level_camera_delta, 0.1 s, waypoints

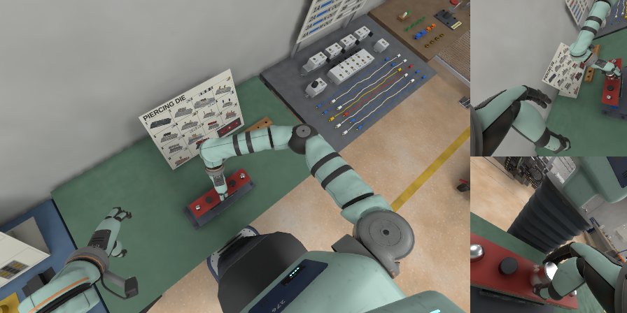R 14 840 183, -1 100 -1, 26 -1 -97, 36, tips 12 15 104, 20 63 106, 6 64 106. L -211 554 14, 0 100 0, 12 0 -99, 66, tips 12 0 104, 20 -79 105, 5 -79 105. Base. Camera 1844, 8 93 36, 100 -8 0

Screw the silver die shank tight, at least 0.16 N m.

R500499500501472500502t500499500i500501500m500501500 L501499499500500500499t500500500i500500500m500499500 B500500500
